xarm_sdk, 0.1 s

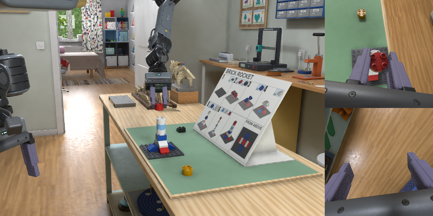R 532 -311 933, 7 10 -99, 22 -97 -8, 94. L 374 258 980, 54 -47 -69, -66 -75 -1, 30. Base. Camera 1183 -525 1235, -69 68 -23, 70 71 0
right.set_servo_cartesian([531.9, -311.2, 933.0, -175.2, -5.3, 12.5])
right.set_gripper_position(850)
left.set_servo_cartesian([373.9, 258.0, 979.5, -179.5, -46.1, -41.7])
left.set_gripper_position(276)
base.move(0.0, 0.0, 0.0)

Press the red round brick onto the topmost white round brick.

right.set_servo_cartesian([531.7, -311.0, 932.8, -175.2, -5.3, 12.5])
left.set_servo_cartesian([391.0, 249.7, 967.6, -179.6, -45.9, -41.8])
left.set_gripper_position(2)
base.move(0.0, 0.3, 0.0)
